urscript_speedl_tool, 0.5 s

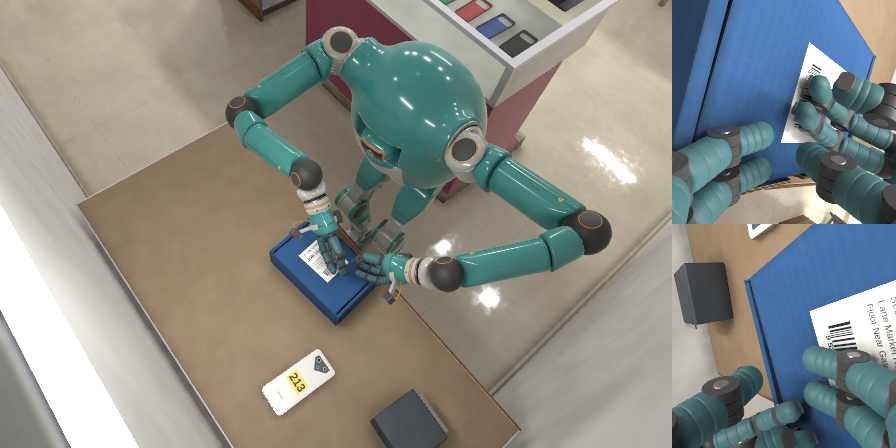R 71 1033 419, 35 58 -73, -26 81 52, 23, tips 0 -21 146, 12 19 146, -12 19 147. L 121 1039 427, -71 63 32, -57 -78 26, 13, tips 0 16 145, 12 -14 147, -12 -15 147. Base. Camera 1134, 5 89 46, 100 -6 0

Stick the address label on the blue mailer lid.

speedl(in_tool([0.025, 0.034, -0.083, 0.00, 0.00, 0.00]), a=5) # right
rq_move(198) # right
set_thumb([0.000, 0.000, 0.000]) # right
set_index([0.000, 0.000, 0.000]) # right
set_middle([0.000, 0.000, 0.000]) # right
speedl(in_tool([0.001, 0.011, -0.007, 0.00, 0.00, 0.00]), a=5) # left
rq_move(216) # left
set_thumb([0.000, 0.000, 0.000]) # left
set_index([0.000, 0.000, 0.000]) # left
set_middle([0.000, -0.001, -0.002]) # left
set_base([0.000, 0.000, 0.000])
